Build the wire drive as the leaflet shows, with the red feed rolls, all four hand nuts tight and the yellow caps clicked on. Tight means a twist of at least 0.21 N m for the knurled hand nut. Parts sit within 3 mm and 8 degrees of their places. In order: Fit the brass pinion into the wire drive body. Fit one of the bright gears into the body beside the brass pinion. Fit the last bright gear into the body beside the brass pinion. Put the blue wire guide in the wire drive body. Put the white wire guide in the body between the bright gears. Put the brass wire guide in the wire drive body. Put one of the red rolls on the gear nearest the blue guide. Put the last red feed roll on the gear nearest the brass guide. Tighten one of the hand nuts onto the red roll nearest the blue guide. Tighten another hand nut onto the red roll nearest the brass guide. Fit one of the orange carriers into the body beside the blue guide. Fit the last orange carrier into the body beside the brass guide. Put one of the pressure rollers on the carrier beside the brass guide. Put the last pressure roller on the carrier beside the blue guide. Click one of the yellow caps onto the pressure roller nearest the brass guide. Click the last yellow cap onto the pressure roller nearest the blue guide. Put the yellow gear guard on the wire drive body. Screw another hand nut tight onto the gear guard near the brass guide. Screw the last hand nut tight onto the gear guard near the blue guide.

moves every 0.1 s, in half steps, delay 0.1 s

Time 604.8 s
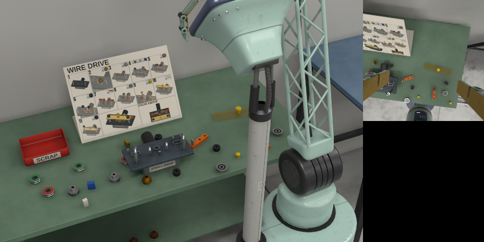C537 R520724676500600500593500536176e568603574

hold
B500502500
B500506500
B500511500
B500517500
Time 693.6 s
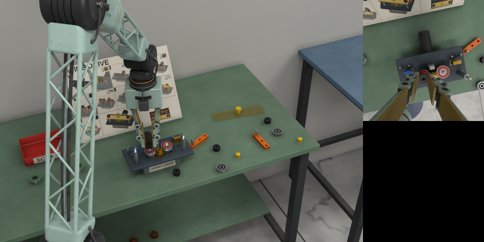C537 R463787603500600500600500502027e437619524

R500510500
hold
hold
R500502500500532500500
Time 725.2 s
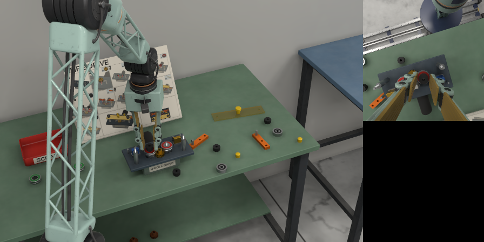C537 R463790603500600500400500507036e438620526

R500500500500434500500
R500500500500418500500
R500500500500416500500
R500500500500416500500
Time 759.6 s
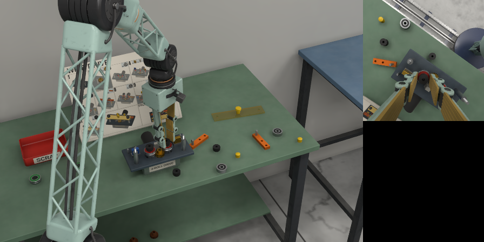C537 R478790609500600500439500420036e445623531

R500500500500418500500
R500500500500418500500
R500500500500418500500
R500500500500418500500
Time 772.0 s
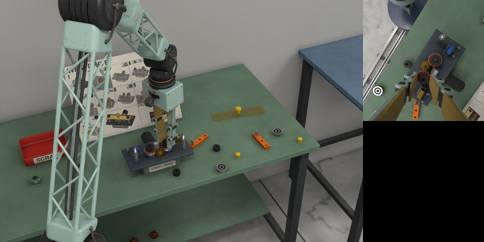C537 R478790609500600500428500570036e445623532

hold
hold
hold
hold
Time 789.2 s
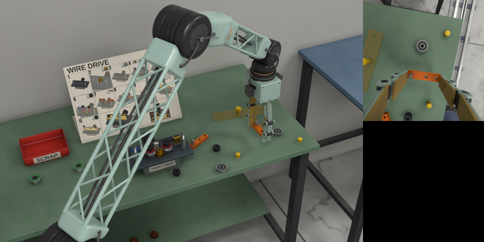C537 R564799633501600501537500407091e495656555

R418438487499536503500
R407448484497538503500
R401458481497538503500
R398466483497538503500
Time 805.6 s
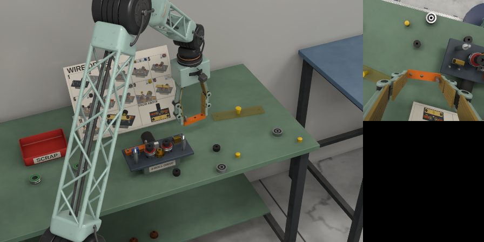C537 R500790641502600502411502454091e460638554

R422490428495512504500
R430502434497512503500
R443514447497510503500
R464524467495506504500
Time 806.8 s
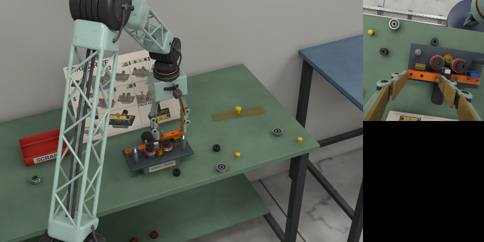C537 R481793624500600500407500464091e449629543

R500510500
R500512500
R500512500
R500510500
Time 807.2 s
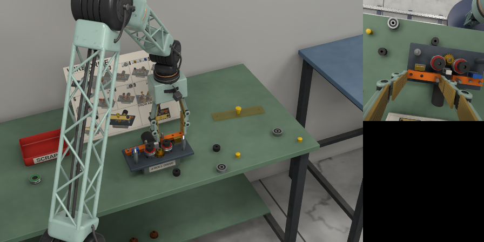C537 R481796624500600499407500464091e449630544

R500510500
R500512500
R500512500
R500508500
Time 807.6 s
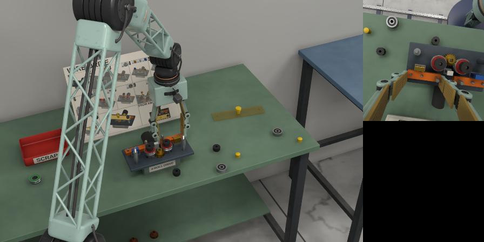C537 R481798624500600499407500464091e450631546

R500504500502500499500
hold
hold
R500502500500500500514
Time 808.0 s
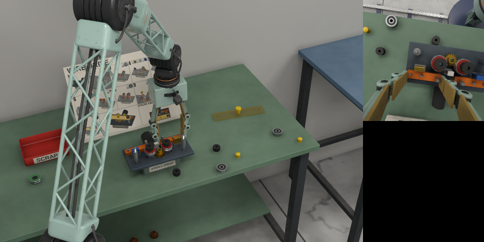C537 R481799624500600500407500464091e450631546

R500502500500500500507
hold
hold
hold
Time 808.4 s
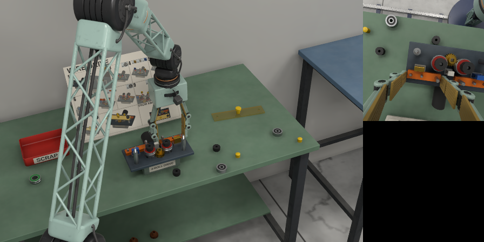C537 R481799624500600500407500464098e450631546

hold
R501480497
R507458496500500500494
R521434487
R537426479500500500489
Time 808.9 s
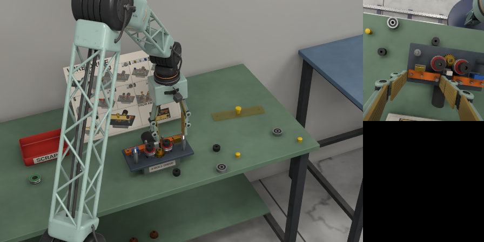C537 R482795623500600500407500464092e449629543

R555426469
R569440461498500501486
R580458455
R587472451497500499486
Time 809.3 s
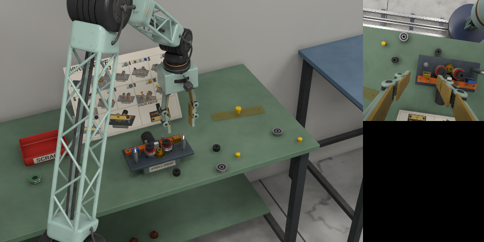C537 R493780617500600501407500464072e451624532

R589492450
R589510450497502499495
R583532452
R576552456
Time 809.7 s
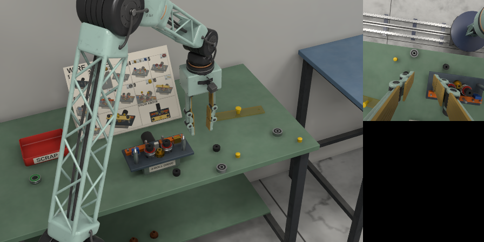C537 R511777607499600501407499464055e458624526

R562572465
R546584473
R526582483
R514572491
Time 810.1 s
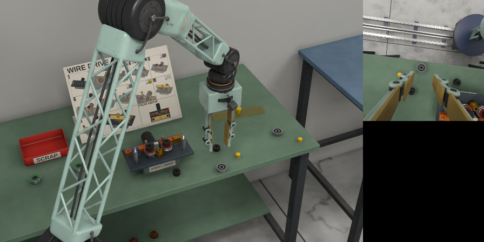C537 R525791599498600501407498465055e470629530

R505556496
R502538499
R500518500
hold
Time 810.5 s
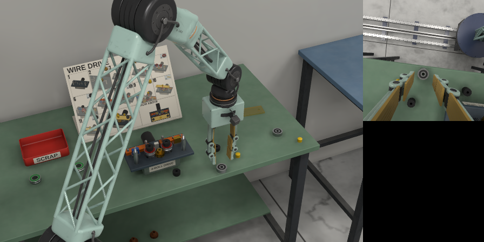C537 R527803598499600500406499465055e475633535

hold
hold
R500512500500500500495
R500524500500500500494
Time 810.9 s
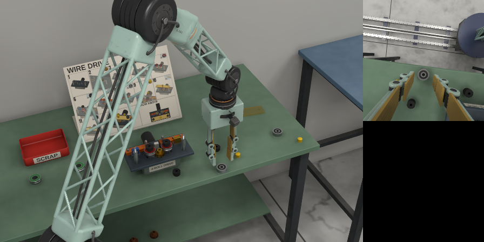C537 R527804598500600500406500465055e475633535

R500534500
R500534500
R502530499
R500522500
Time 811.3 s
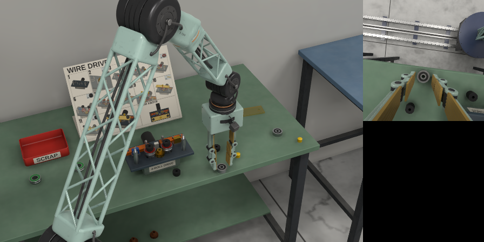C537 R527810598500600500406500465049e478636539

R500508500
R500502500
hold
hold
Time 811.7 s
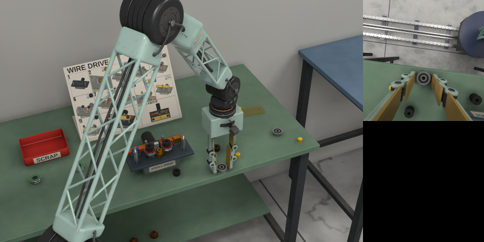C537 R527813598500600500406500465049e479637540

R500500500500500500460
R500500500500498500460
R500500500500498500460
R500500500500500500460
R500500500500502500461
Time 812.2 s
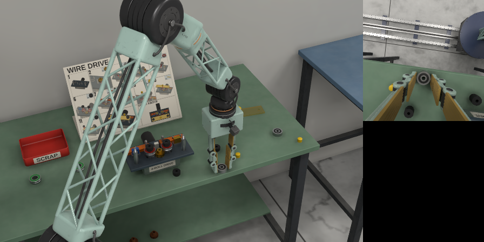C537 R527813598500600500407500464039e479637540

hold
hold
hold
R500478500
R500452500
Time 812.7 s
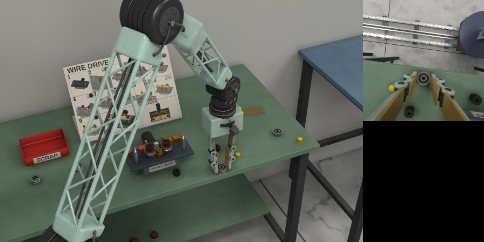C537 R527813598500600500407500465038e479637540

R496418501
R493402504
R478396509
R459404517
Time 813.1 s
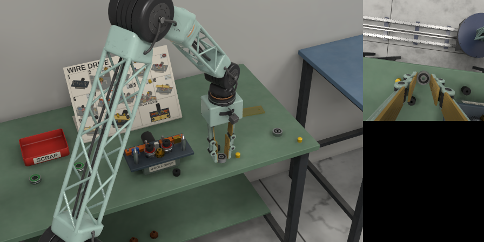C537 R526797598500600501407501465038e472630532

R437418527
R420432532
R409454538
R402468540499498503500
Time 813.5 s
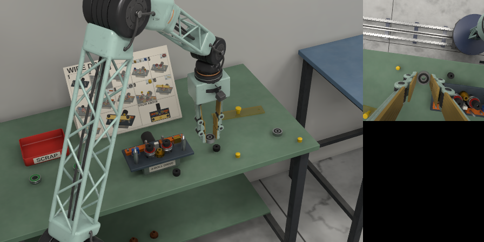C537 R514779603501600500406501465038e459623525

R400486543
R396498542
R398512541
R402524540
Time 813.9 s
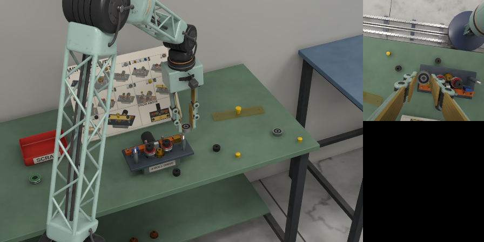C537 R493775612502600499407502464038e448621527

R418540533
R438548524
R465546516
R485538507
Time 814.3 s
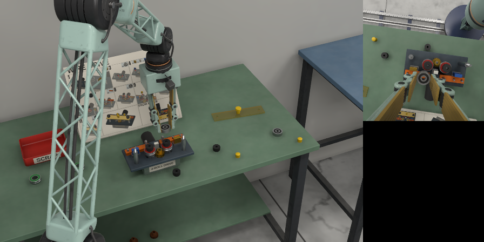C537 R476782619502600499407501464038e443623533

R498522501
hold
R499500498
hold
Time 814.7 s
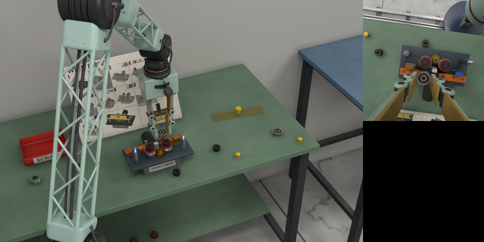C537 R474787619500600500407500464038e444625536

hold
hold
R501502502
R501504502
R500508500
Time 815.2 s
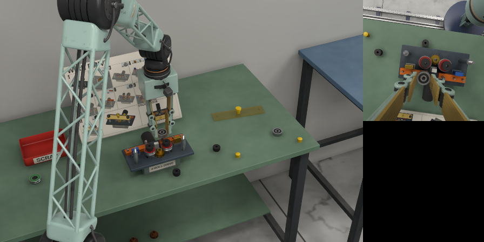C537 R474787619500600500407500464038e444625536

R500510500
R500512500
R500512500
R500510500
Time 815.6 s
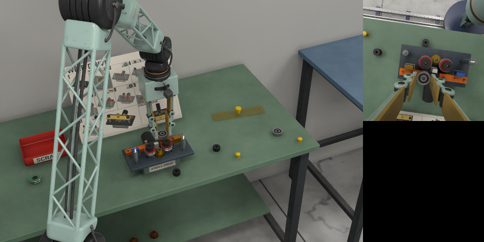C537 R474790619500600500407500464038e444625538

R500510500
R500510500
R500510500
R499510498
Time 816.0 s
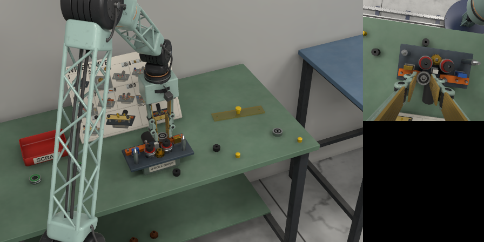C537 R474792620500600500407500464038e445626539

R499510498
R500510500
R501508502
hold
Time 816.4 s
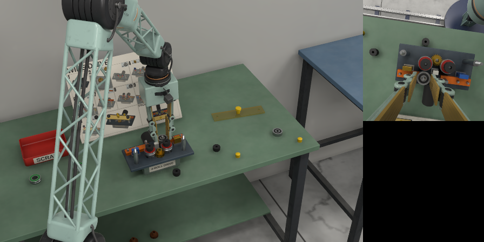C537 R474794619500600500407500464038e445627540

hold
R500502500500500500514
R500502500500500500506
hold
hold
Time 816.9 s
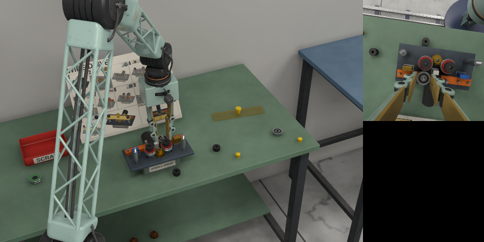C537 R474795619500600500407500464041e445627541

hold
hold
R502478499
R509458503
R544458511
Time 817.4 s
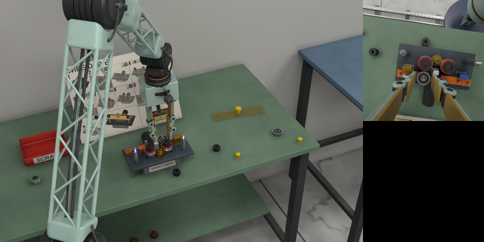C537 R474794619500600500407500464044e445627540

R582476520500500500505
R605490525
R608496528500500500504
R608502528
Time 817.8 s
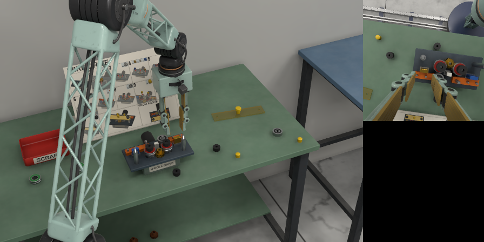C537 R488787623499600500407500464049e451628539

R609504526
R609506526
R610508528501502496504
R610510528
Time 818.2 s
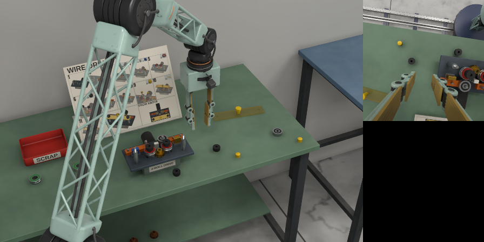C537 R511787629498600500407498464048e464635546

R607510526501500496505
R607512526
R607512526
R607516526
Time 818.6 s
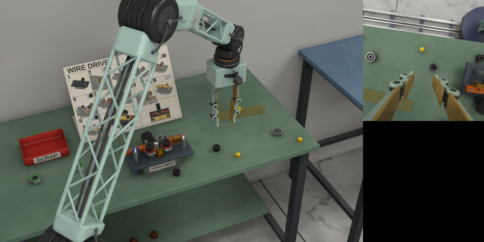C537 R534789635498600499407498464054e478644552

R607516526
R608520528
R607522526
R607526526
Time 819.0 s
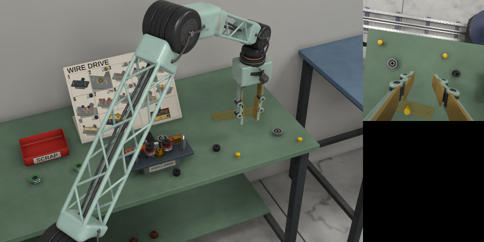C537 R557792640498600499407498464054e492656558

R603530526
R590534524
R571538519
R545536511
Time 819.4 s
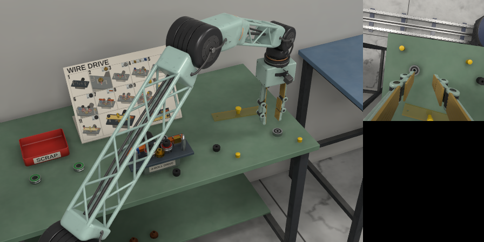C537 R579797645498600499407498464054e506672564

R521532506
R505518503
R501508502
hold
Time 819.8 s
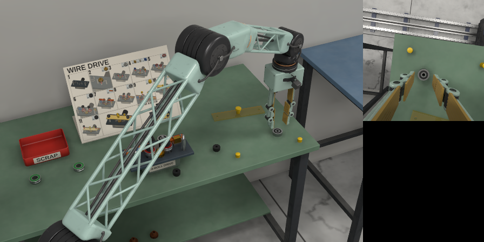C537 R585803647499600499407499464054e510678566

hold
R498512501502500499497
R498524501500500500495
R500534500500500500505
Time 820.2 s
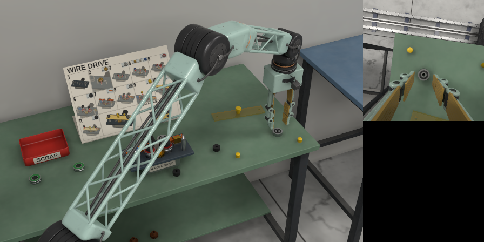C537 R585804647500600500407500464054e510677566

R500536500
R500530500
R500520500
R500508500
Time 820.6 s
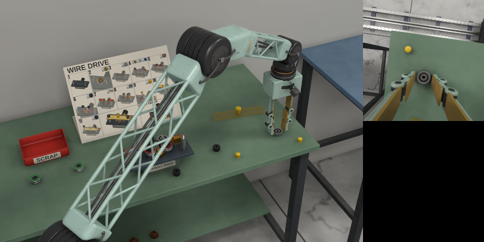C537 R585812647500600500407500464049e511680568

hold
R498500501
hold
R500500500500500500460
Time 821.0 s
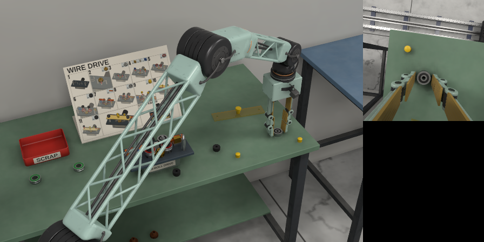C537 R584813647500600500407500464049e511680568

R502500499500500500460
R500500500500500500460
R500500500500500500460
R500500500500500500490
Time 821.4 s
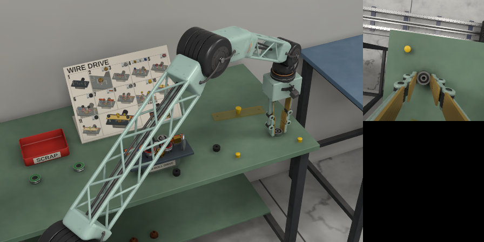C537 R585813647500600500407500464039e511680568

R500500500500500500490
R500500500500500500490
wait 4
R500478500
R497452499
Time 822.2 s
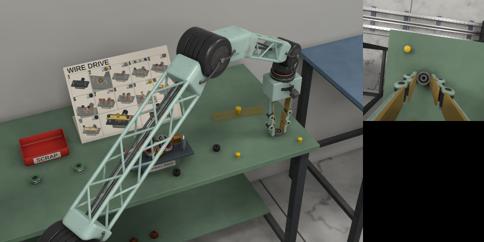C537 R584813647500600500407500464038e511680568

R486422496
R470416493
R441426486
R415448477
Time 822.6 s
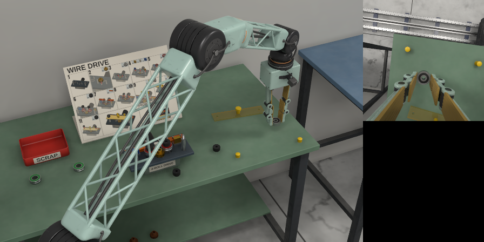C537 R580797646501600501407501464038e507672564

R401464473
R397470473
R397474473
R397480473
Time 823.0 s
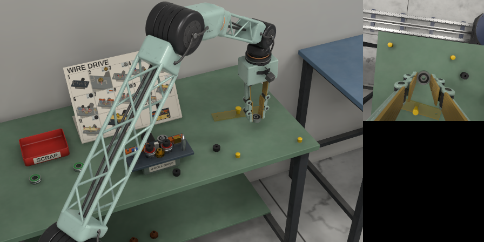C537 R559789640502600501407502464038e492655557

R394482471
R397484473
R395486473
R394488471
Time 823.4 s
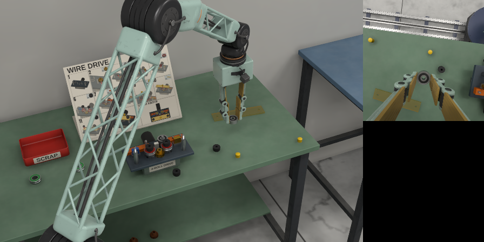C537 R536786634502600501407502464038e478643551

R394488471
R394490471
R395492473
R397494473
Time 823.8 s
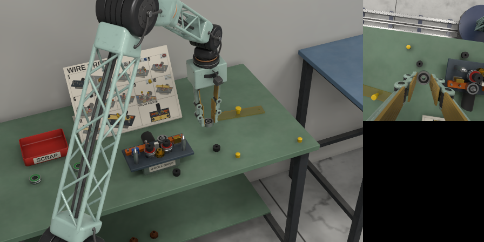C537 R513784628502600501407502464038e464634544

R395494473
R395494473
R394496471
R394500471
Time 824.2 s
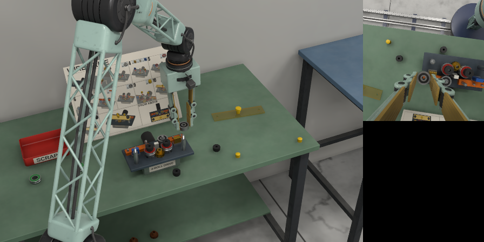C537 R491783622502600501407502464038e452627537

R393502474
R397504474
R408508475
R422512481
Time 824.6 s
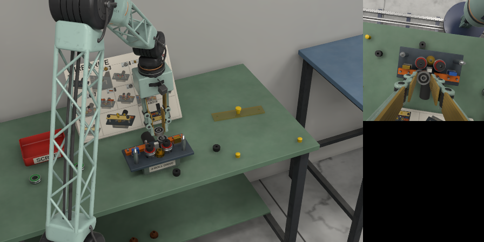C537 R468783616502600501407502464038e440622531

R448518488
R475522495
R494516500
R500506500
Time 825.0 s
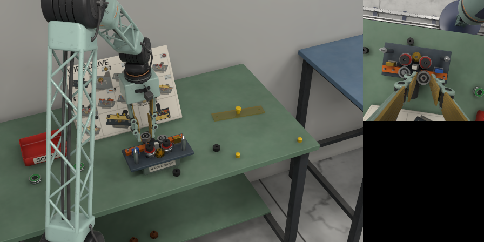C537 R459787614501600500407501464038e436621530

R500500500
hold
hold
hold
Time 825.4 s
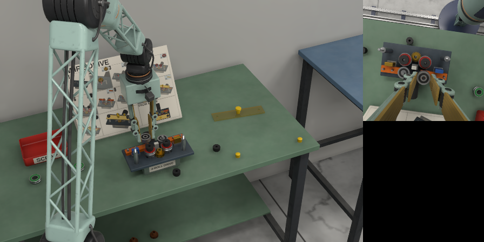C537 R459787614500600500407500464038e436621531

R501502502
R501506502
R500510500
R500510500
R500510500
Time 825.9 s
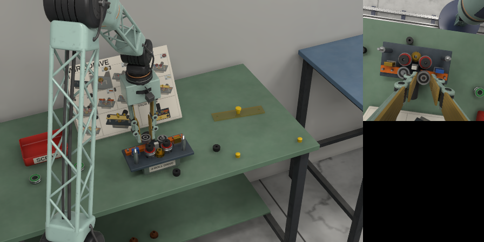C537 R459789614500600500407500464038e437622532

R500510500
R500512500
R500512500
R500510500
